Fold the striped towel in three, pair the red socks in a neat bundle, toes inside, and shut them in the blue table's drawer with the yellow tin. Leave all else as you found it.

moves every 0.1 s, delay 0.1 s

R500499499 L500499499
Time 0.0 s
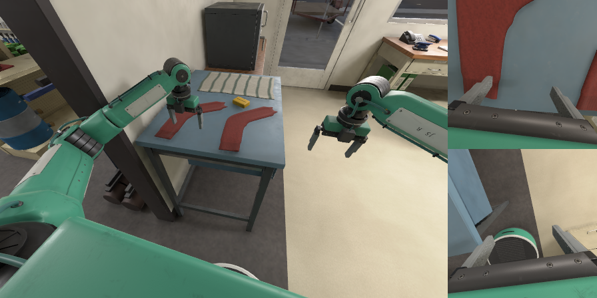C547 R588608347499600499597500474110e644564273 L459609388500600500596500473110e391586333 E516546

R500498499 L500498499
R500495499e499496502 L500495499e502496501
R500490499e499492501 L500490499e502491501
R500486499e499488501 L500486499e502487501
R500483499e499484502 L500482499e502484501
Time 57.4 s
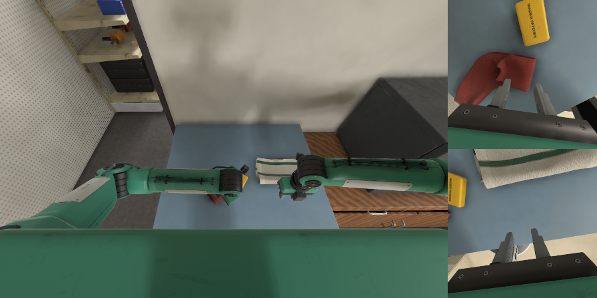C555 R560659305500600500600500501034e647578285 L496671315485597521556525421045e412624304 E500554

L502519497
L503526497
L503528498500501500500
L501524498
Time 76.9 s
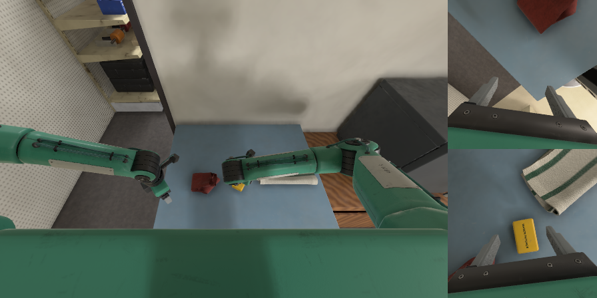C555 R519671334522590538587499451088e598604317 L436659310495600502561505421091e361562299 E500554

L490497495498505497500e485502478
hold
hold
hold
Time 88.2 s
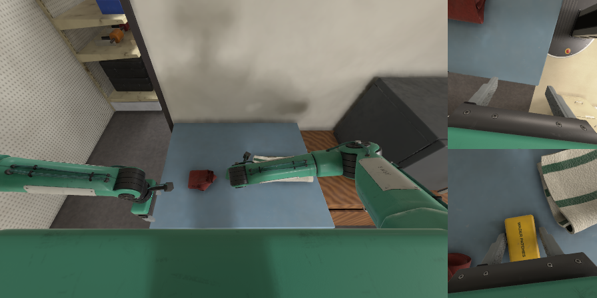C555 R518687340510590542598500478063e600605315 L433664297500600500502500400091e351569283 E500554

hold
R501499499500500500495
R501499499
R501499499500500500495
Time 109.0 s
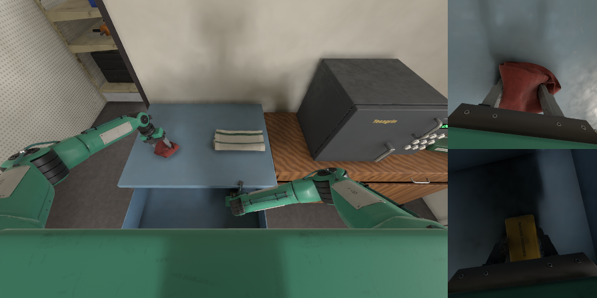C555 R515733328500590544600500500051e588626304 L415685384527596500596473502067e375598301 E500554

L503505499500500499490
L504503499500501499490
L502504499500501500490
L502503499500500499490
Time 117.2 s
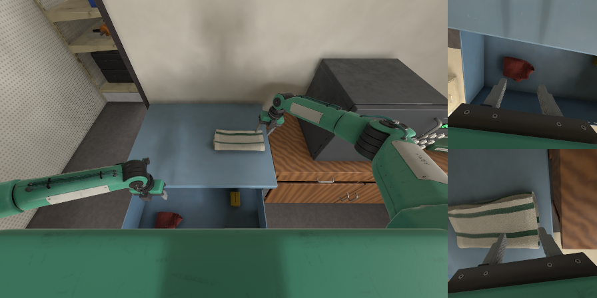C555 R548670397475597500597525500060e607588320 L429672312500600500600500500060e351590271 E500554

L532486548499500497500
L537495549500500496500e531512540
L539501549501500495500e535512539
L539502549501500495500e536512536
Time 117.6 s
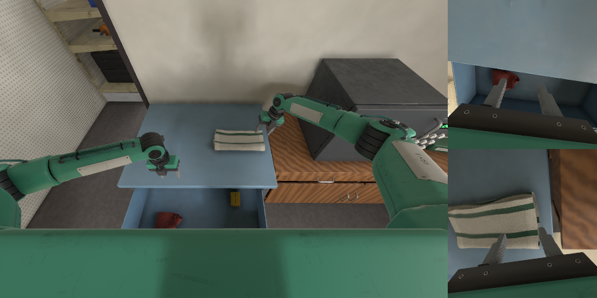C555 R548670397475597500597525500060e607588320 L442666334504600499600496500060e362594287 E500554

L539503550500500495500e539511535
L539502550500500494500
L540502550501500494500
L539503549501500495500
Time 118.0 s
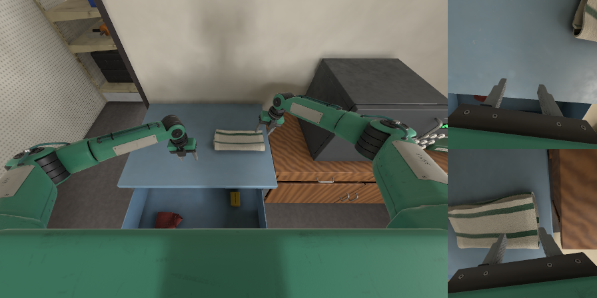C555 R548670397475597500597525500060e607588319 L459667356512599498599488500060e378599303 E500554

L539503549501500495500
L539503550501500495500
L538502549501500495500
L536502546501500495500e557496522
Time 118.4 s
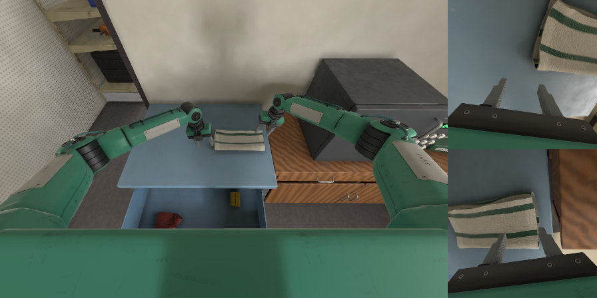C555 R548670397475597500597525500060e607588319 L476669379520598498598480500060e400602315 E500554

L527502535501500496500
L518501524
L507501511501499499500
hold
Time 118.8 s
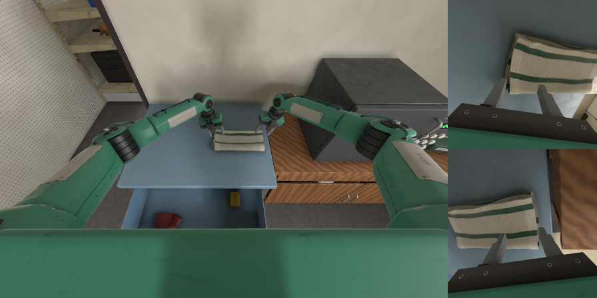C555 R548670396475597500597525500060e607588319 L488670395525597498597475500060e419600322 E500554

L498499499
L499499499501500500500
L499499499
hold
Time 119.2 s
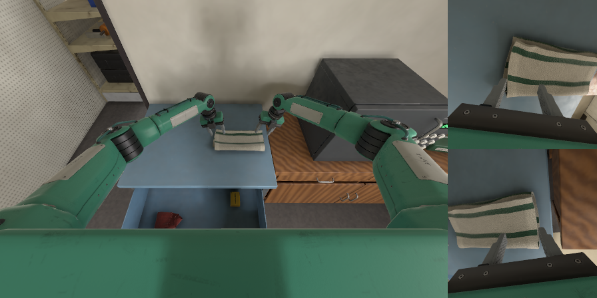C555 R548670397475597500597525500060e607588319 L489670397525597499597475500060e421600322 E500554

hold
R499498499
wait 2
R499499498
hold
R499505498 L498505500500501500500
R500515498500502500500 L496516503500502499500
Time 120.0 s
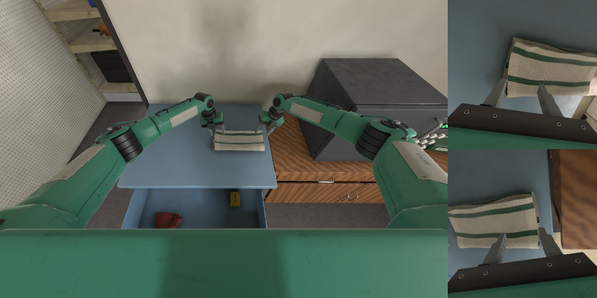C555 R548670396475597500597525500060e607588319 L489670396525597500597475500060e420600322 E500554

R500525499500503500500 L496526504501503499500
R500530499501503500500 L497530504501503500500
R499528498 L496525502
R499520498500501500500 L497514500
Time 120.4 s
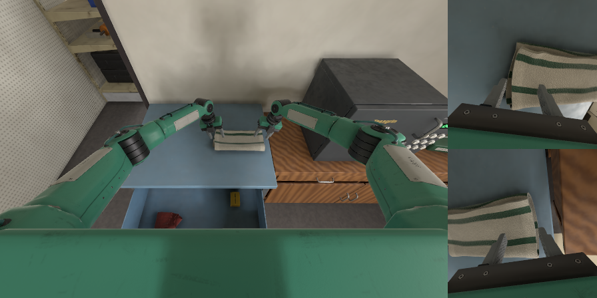C555 R548680396474597501597526497060e604594318 L487680399526597499597474496060e426604321 E500554

R499512499 L497506499
R498506499
R498505498
hold
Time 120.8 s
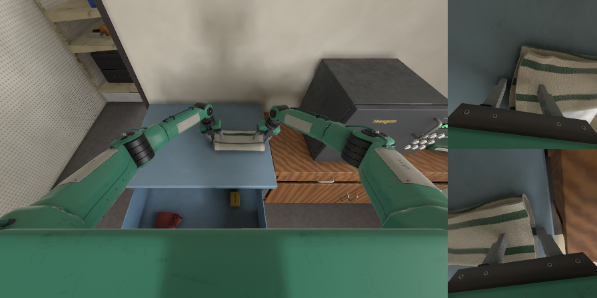C555 R548686397475597501597525496060e601597319 L486685399526597499597474496060e429605322 E500554

hold
hold
hold
L499500499
R499503498501500502500 L500503499
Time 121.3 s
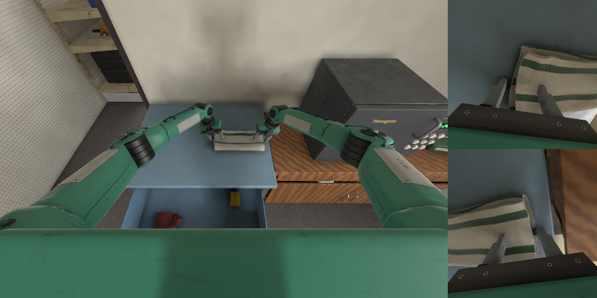C555 R548686397476597501597524496060e601597319 L486685400526597499597474496060e429605322 E500554

R499502498501500503500 L501505499
L501504499500501500500
hold
hold
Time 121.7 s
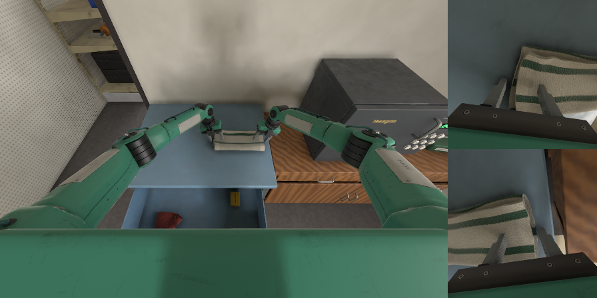C554 R548686397474597502596526496060e601597319 L486685400525597499597475496060e430605322 E500554

R498503499500500501485 L501504499500500499486
R496503499 L503504499500500498500
R493503499499500501478 L506503498499500497476
R491502499 L509502498
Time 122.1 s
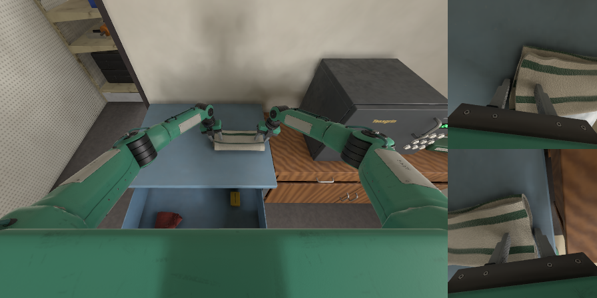C555 R548686397474597502596526496045e601598319 L486686400525597499597475496046e431605322 E500554

R493501499500500500490 L506501498500500499490
R492501499500500500490 L507501498501501499490
R494501499500500500490 L505501498500500499490
R493501499500500500490 L505502498500500499490
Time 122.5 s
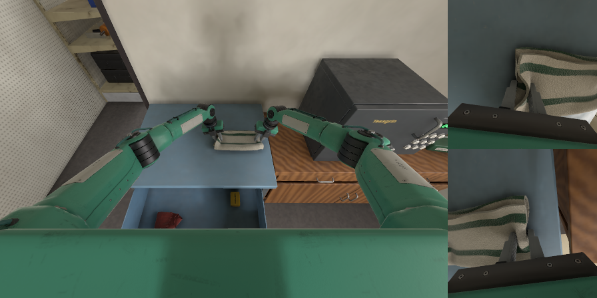C555 R545687397474597501596526496021e599598319 L489686399526596499596474496022e433605321 E500554

R494502499500500500493 L504502498500500500492
R496502499500500500493 L503501498500500500492
R499502499500500500494 L500502498500500501494
R500502499500500500494 L499502498500500501494
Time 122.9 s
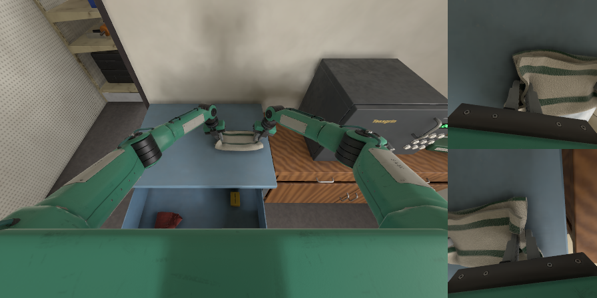C555 R543687397473596501596527495013e598598320 L491686400527596499596473496012e434606322 E500554

R500502499500500500494
hold
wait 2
R500494499 L498494498
R500484498 L498485498
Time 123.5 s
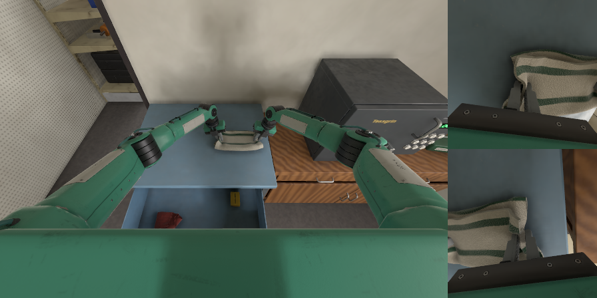C555 R543687397473596501596527495012e598598320 L491686400527596499596473496008e434605322 E500554

R499472496 L498472496
R497464491 L497464491
R493466477 L492467476
R489475463e525488491 L488476462e455501491
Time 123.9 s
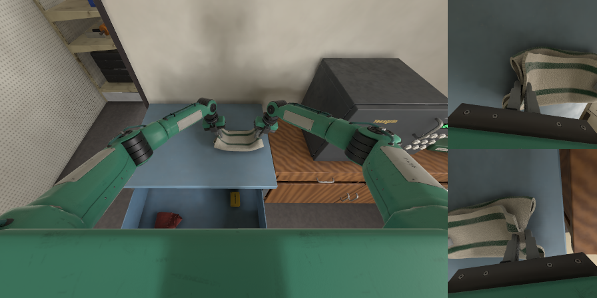C555 R542677395473596501596527495012e604593318 L491676397526596499596474496008e426603321 E500554

R486482453e525490489 L485484451e452504486
R484487448500499500500e523494487 L484489446e454506481
R483492444500499499500e518498488 L483494442499500501500e457506479
R483495442499499497500e513499491 L482496440499500503500e461504479
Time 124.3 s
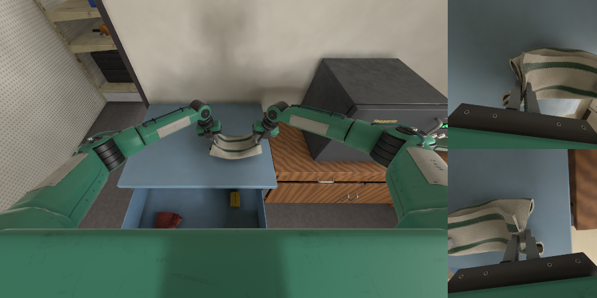C555 R537668376474596501596526496012e617589313 L486668378527596499596473496008e404605315 E500554

R483499442499499495500e507501494 L481499439500499505500e467503480
R483502441499499494500e502503497 L480502440500499506500
R483503440499499493500e497505500 L480503439499499507500
R483503440499499492500e494507502 L480504438499499508500
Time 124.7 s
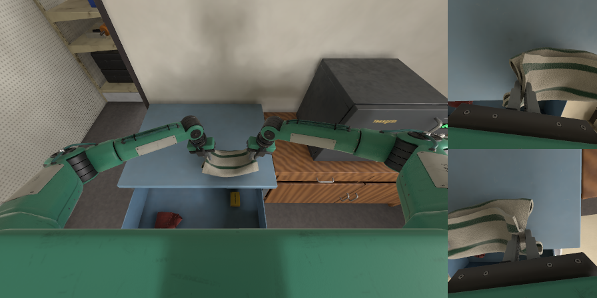C555 R530667350480598501598520497012e622589310 L478667352520598500598480497008e388606305 E500554

R483503440499499493500e489510504 L480504438500499508500
R483504440500499493500e486513505 L480504438500499507500
R484504441500499493500e482515506 L481503440500499507500
R484506443499498493500e478518506 L482506441499499507500
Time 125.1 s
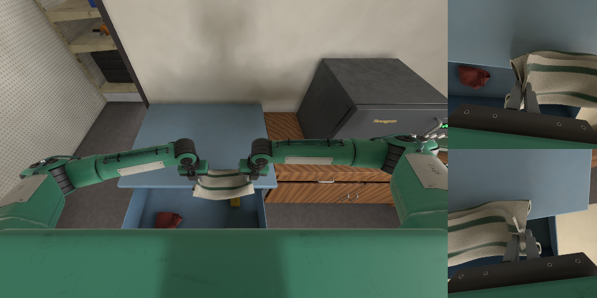C555 R524669324491600501600509499012e618593311 L470669325509600500600491498007e378607296 E500554

R488518451499499494500e478523502 L486517450499499506500
R492531462500499496500e482526497 L490530462500499505500
R496544474e487527491 L495544473
R500553484e490527487 L499553483
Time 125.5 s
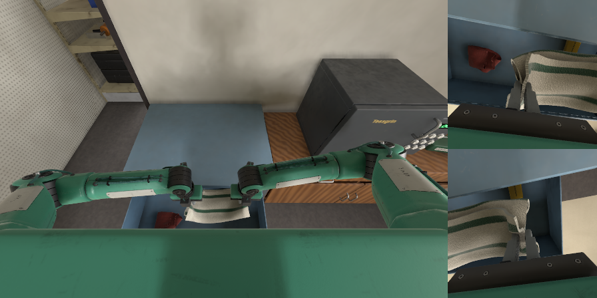C555 R519677303500600500600500501012e610603312 L465677303501600500600499500007e374612289 E500554

R501555491e492525487 L501555491
R501555495500500500500e490523488 L501555496
R501553498e489521489 L500552498
R501553498e487521489 L501552498
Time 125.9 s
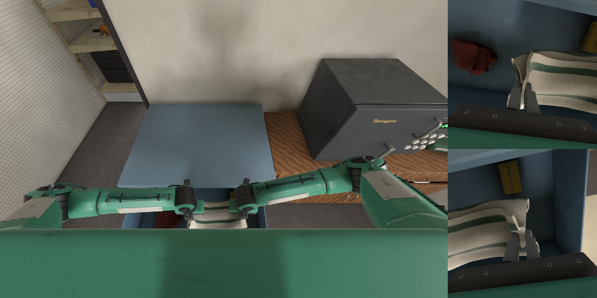C555 R518701299501600500600499501012e605614306 L464701299500600500600500500007e377620283 E500554

R501548499e487519490 L501549498
R500543499e487517491 L501543499500499500500
R501535499e488514492 L500534499
R501526499 L500526499
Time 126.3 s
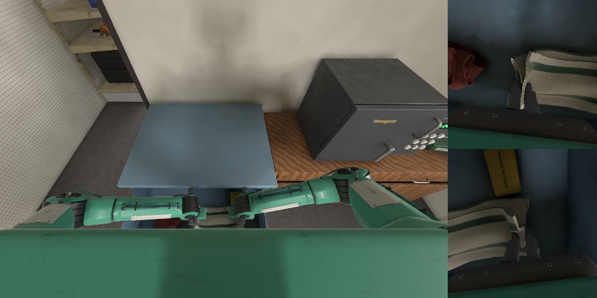C555 R518723298501600500600499501012e600623301 L464723298500600499600500500007e384627280 E500554

R501517500 L500517499
R500509499 L500510499
R499504500
hold
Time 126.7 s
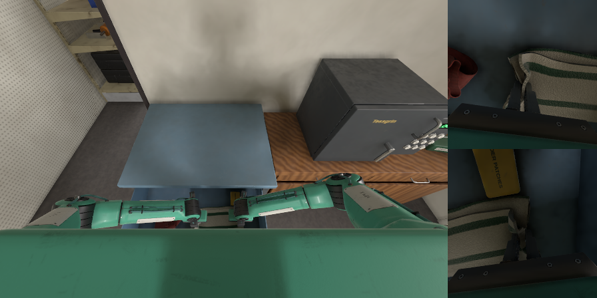C555 R519732298500600500600500501012e597626299 L464732298500600499600500500007e387631279 E500554

hold
L500500500
R501499499500500500508 L500500500500500500503
R502499499 L499499499
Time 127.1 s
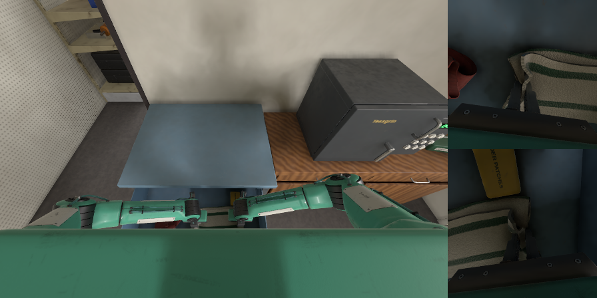C555 R518732298500600500600500501013e596627299 L464732298500600500600500500007e387631279 E500554

R504500499500500500520 L496499499500500500523
R506499499 L494499499
R508498499500500500521 L492498499500500500524
R509495500 L491495500
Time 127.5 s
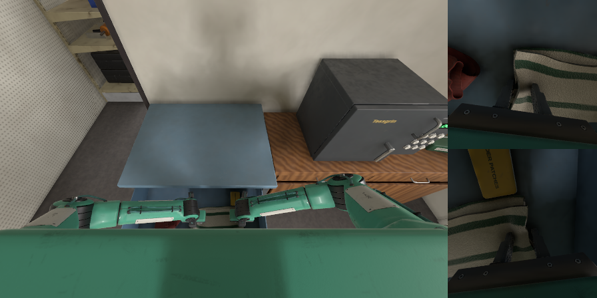C555 R520732298500600500600500501044e598626299 L462732298500600499600500500044e386630278 E500554

R508490500500500500505 L493490500500500500505
R505479499e510489506 L495479500
R503468499e512485508 L497468499
R502459499e513483509 L499459500
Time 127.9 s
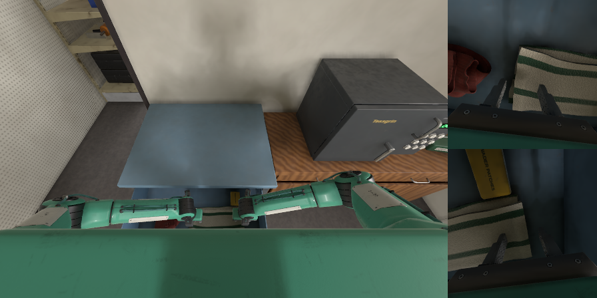C555 R523725298500600500600500501060e602623299 L459725298500600499600500501060e381627278 E500554

R500454499e513482509 L500454500
R500447500e513479510 L500447500500500501500
R501443500e513476511 L499443499501500501495
R507445501e516475509 L494448495503500500500
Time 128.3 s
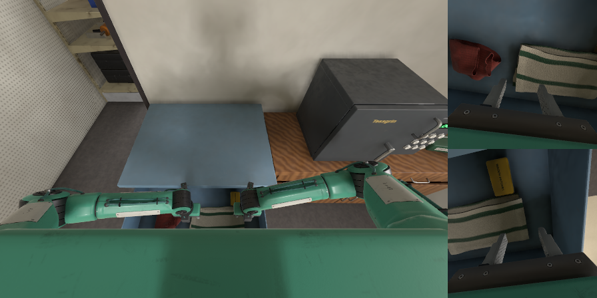C555 R524703298500600500600500501060e609615303 L459704298500600500600500500060e375620280 E500554

R515446502e522472505 L486453489506500500486
R526450503e531468498 L474462481512500500500
R537455504e538464491 L465472473517500500486
R542457505e542461484 L465481466518500500500
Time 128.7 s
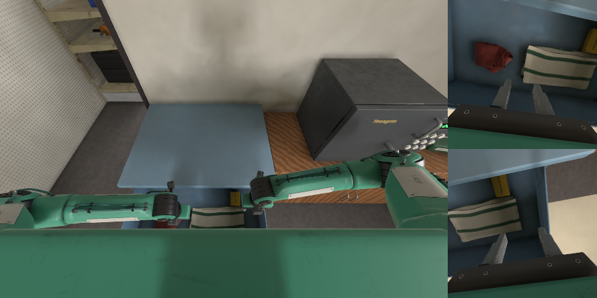C555 R532681300500600500600500501060e619602305 L451685292500599514600500500031e364611275 E500554

R543459506e540461479 L471489461518500500486
R541463506e537463476 L482499456518500500500
R536468505e531468475 L492507451518500500493
R524478504 L498512452517499500500
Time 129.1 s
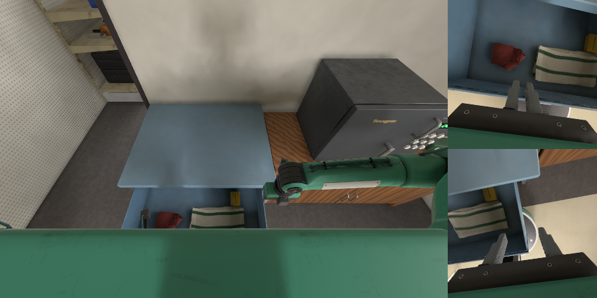C554 R550663303500600500600500501060e638585296 L440682274500592540600500500003e352604256 E500554

R512488502 L500518457514499500495e508521474
R505496500 L500528472510500500500e511521486
R501499500 L500536487506501500500e512518494
L500542496e513517499
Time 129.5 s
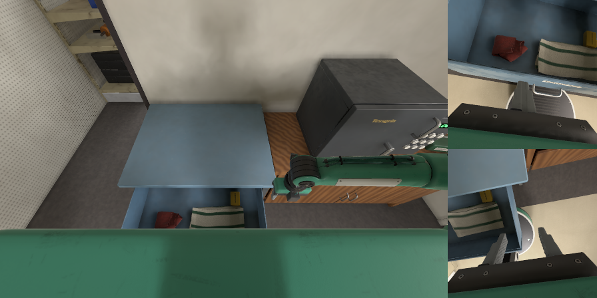C554 R555659305500600500600500501060e644579291 L440692259500583556600500500000e355612245 E500554

L501542500500500500500e512516502
L501533501e510513502
L500521500e507508502
L500510499
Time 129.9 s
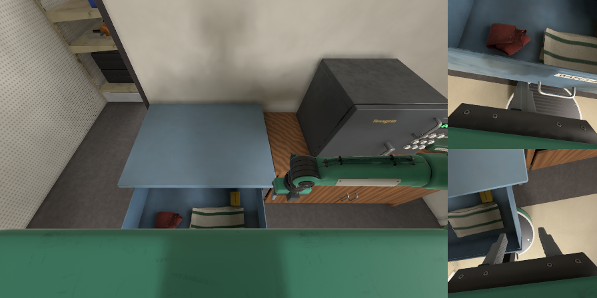C554 R555659304500600500600500501060e644579291 L440708259500582557600500500000e361620244 E500554

hold
L500500499
hold
R500499499 L500499500
L500499504
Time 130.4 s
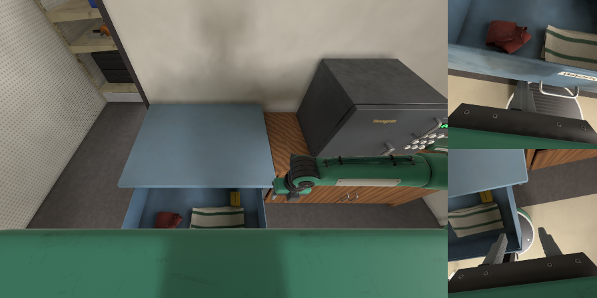C554 R555659304500600500600500501060e644579291 L440710259500582557600500500000e362621245 E500554

L500499510
L500499520
L500500529
L500500540e500496519
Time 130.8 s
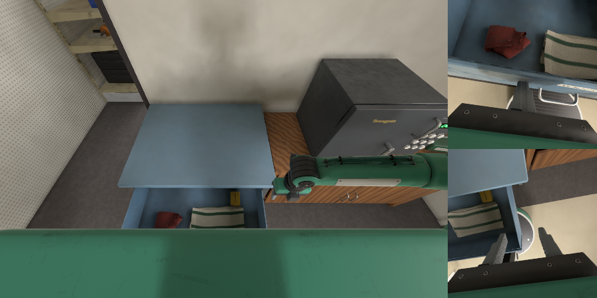C554 R555659305500600500600500501060e644579291 L440710264500583556600500500000e361620247 E500554

L501500554e501495525
L501500559e502495525
L501500560e503495525
L501499559e504495524
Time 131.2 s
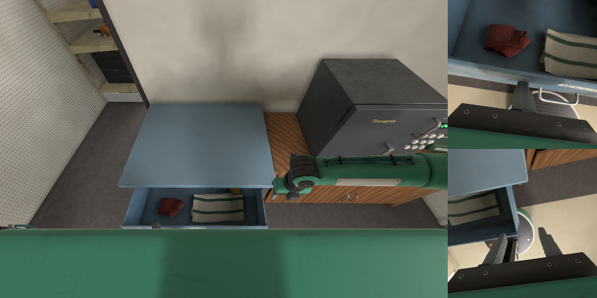C554 R555659305500600500600500501060e644579291 L440710286500583555600500500000e361618256 E500554

L501499558e505496524
L501499558e506496524
L501499557e507496524
L501498551e507497521
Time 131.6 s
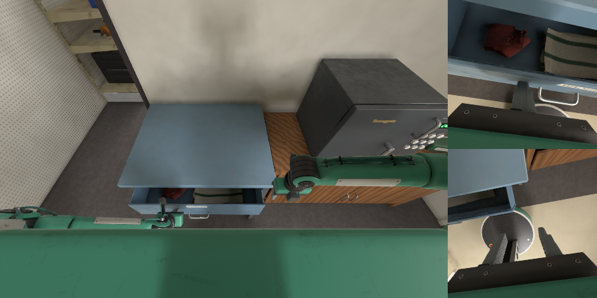C554 R555659305500600500600500501060e644579291 L440711309500583555600500500000e363616266 E500554

L501498543e506498518
L501498528
L501498517
L501498509
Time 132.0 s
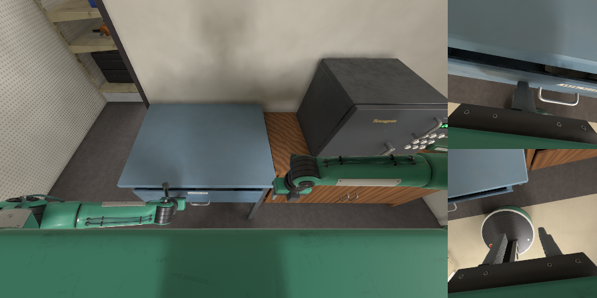C554 R555659304500600500600500501060e644579291 L440710323500583556600500500000e365614273 E500554

hold
hold
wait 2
L501498506
L501498509
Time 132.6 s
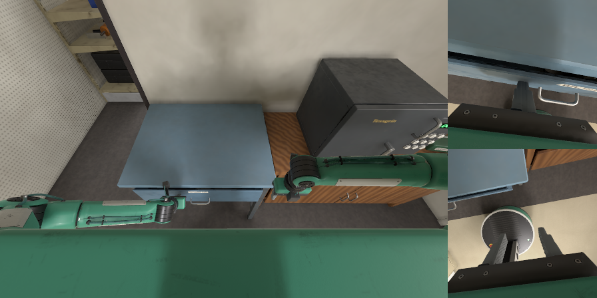C554 R555659304500600500600500501060e644579291 L440710324499583556600500500000e366614273 E500554

L501498510
L501498510
L501498510
L501498510
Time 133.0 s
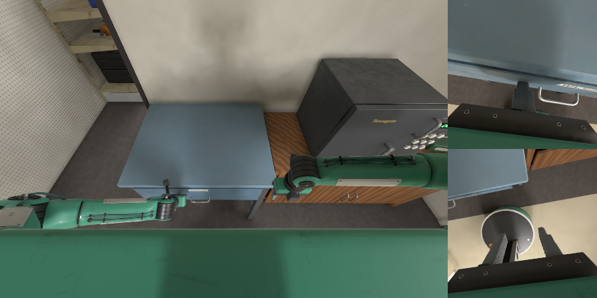C554 R555659304500600500600500501060e644579291 L440710327499583556600500501000e366614274 E500554

L501498509
L501498509
L501498510
L501498512
